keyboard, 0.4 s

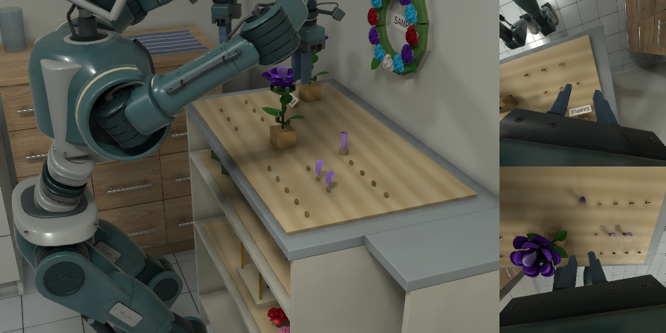R 107 494 1424, 1 100 0, 50 -1 -86, 23. L -76 534 1815, 1 100 0, 19 0 98, 41. Base. Camera 713, -1 45 89, 100 2 0

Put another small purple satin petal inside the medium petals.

R> d24 f67 s64 i1 q45 j1
